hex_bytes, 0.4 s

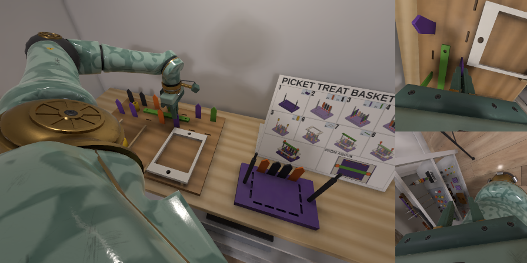R 241 832 -274, 21 76 62, -37 65 -67, 34. L -93 465 531, -1 100 -1, -32 -1 -95, 4. Base. Head 54 47. Camera 1370, 0 73 69, 100 0 0

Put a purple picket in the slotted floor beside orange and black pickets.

800800800800800800B177FE8006D5800800800FFF800800800800800
